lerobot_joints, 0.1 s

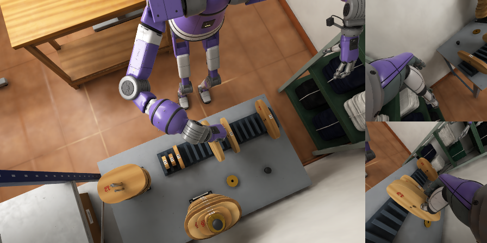R joints 69 38 -50 92 -98 73 113, 512 -107 194, 27 0 -96, -16 99 -5, 12, tips 15 33 124, 23 60 125, 6 60 125, -10 42 58. L joints 91 109 -74 125 82 -50 21, 366 428 323, 0 0 -100, -100 0 0, 96, tips 15 12 123, 21 -106 124, 4 -106 125, -13 -107 122. Torso joints 477. Base. Camera 630 -283 1187, -23 6 -97, 28 96 0
{"right_j1.pos": 69.0, "right_j2.pos": 38.3, "right_j3.pos": -50.0, "right_j4.pos": 92.2, "right_j5.pos": -97.6, "right_j6.pos": 72.5, "right_j7.pos": 113.4, "right_grip.pos": 13, "right_thumb_x.pos": 14.9, "right_thumb_y.pos": 33.0, "right_thumb_z.pos": 124.0, "right_index_x.pos": 23.0, "right_index_y.pos": 60.3, "right_index_z.pos": 125.4, "right_middle_x.pos": 5.7, "right_middle_y.pos": 60.4, "right_middle_z.pos": 125.0, "right_ring_x.pos": -10.1, "right_ring_y.pos": 41.5, "right_ring_z.pos": 58.2, "left_j1.pos": 91.4, "left_j2.pos": 109.4, "left_j3.pos": -73.7, "left_j4.pos": 125.1, "left_j5.pos": 81.6, "left_j6.pos": -50.2, "left_j7.pos": 21.4, "left_grip.pos": 100, "left_thumb_x.pos": 15.0, "left_thumb_y.pos": 12.0, "left_thumb_z.pos": 123.1, "left_index_x.pos": 21.1, "left_index_y.pos": -105.7, "left_index_z.pos": 124.2, "left_middle_x.pos": 4.0, "left_middle_y.pos": -106.2, "left_middle_z.pos": 125.3, "left_ring_x.pos": -12.5, "left_ring_y.pos": -106.9, "left_ring_z.pos": 121.5, "t1.pos": 477.2, "forward.pos": 0.0, "left.pos": 0.0, "turn_left.pos": 0.0}

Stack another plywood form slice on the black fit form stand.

{"right_j1.pos": 75.1, "right_j2.pos": 37.5, "right_j3.pos": -52.4, "right_j4.pos": 93.1, "right_j5.pos": -98.3, "right_j6.pos": 80.2, "right_j7.pos": 111.6, "right_grip.pos": 0, "right_thumb_x.pos": 17.9, "right_thumb_y.pos": 56.6, "right_thumb_z.pos": 114.9, "right_index_x.pos": 21.3, "right_index_y.pos": 47.7, "right_index_z.pos": 120.9, "right_middle_x.pos": 5.3, "right_middle_y.pos": 49.4, "right_middle_z.pos": 120.0, "right_ring_x.pos": -10.1, "right_ring_y.pos": 42.3, "right_ring_z.pos": 56.6, "left_j1.pos": 91.4, "left_j2.pos": 109.5, "left_j3.pos": -73.7, "left_j4.pos": 125.1, "left_j5.pos": 81.6, "left_j6.pos": -50.1, "left_j7.pos": 21.4, "left_grip.pos": 100, "left_thumb_x.pos": 15.0, "left_thumb_y.pos": 12.0, "left_thumb_z.pos": 123.1, "left_index_x.pos": 21.1, "left_index_y.pos": -105.7, "left_index_z.pos": 124.2, "left_middle_x.pos": 4.0, "left_middle_y.pos": -106.2, "left_middle_z.pos": 125.3, "left_ring_x.pos": -12.5, "left_ring_y.pos": -106.9, "left_ring_z.pos": 121.5, "t1.pos": 477.2, "forward.pos": 0.0, "left.pos": 0.0, "turn_left.pos": 0.0}
